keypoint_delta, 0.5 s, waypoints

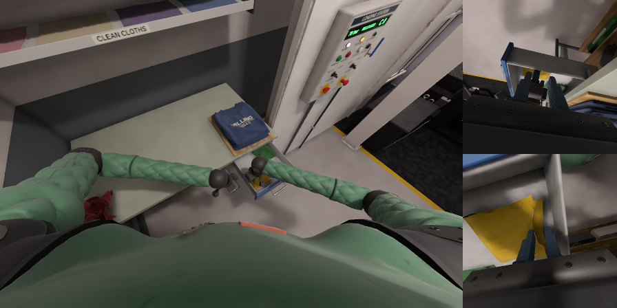R 133 935 380, -8 100 -1, -86 -7 -51, 18. L 29 809 314, 42 87 26, -53 0 85, 30. Base. Head 0 58. Camera 1665, 0 85 52, 100 0 0

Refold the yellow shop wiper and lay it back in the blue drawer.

R509455494503499506503500505 L500500500 B500500500 E500499
